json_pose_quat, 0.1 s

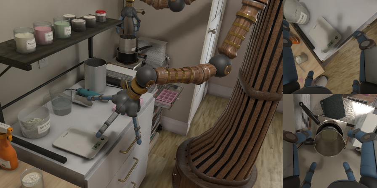R 798 -443 411, 0 0 -100, 74 67 0, 157, tips 0 -89 179, 88 0 179, 0 88 179, -88 0 179. L 662 615 301, 46 -3 -89, -26 -96 -10, 195, tips 0 110 179, 146 0 157, 0 -109 179, -146 0 158. Camera 453 1532 992, 9 -86 -50, -99 -14 8
{"right": {"position": [0.798, -0.443, 0.411], "rotation": [0.002, 0.404, 0.915, -0.002], "gripper": 0.157, "thumb": [0.000, -0.089, 0.179], "index": [0.088, 0.000, 0.179], "middle": [0.000, 0.088, 0.179], "ring": [-0.088, 0.000, 0.179]}, "left": {"position": [0.662, 0.615, 0.301], "rotation": [0.017, -0.960, 0.142, -0.239], "gripper": 0.195, "thumb": [0.000, 0.110, 0.179], "index": [0.146, 0.000, 0.157], "middle": [0.000, -0.109, 0.179], "ring": [-0.146, 0.000, 0.158]}}

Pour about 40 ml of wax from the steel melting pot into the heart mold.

{"right": {"position": [0.798, -0.443, 0.410], "rotation": [0.001, 0.404, 0.915, -0.002], "index": [0.089, 0.000, 0.179], "ring": [-0.089, 0.000, 0.179]}, "left": {"position": [0.662, 0.616, 0.301], "index": [0.145, 0.000, 0.158], "middle": [0.000, -0.110, 0.180]}}
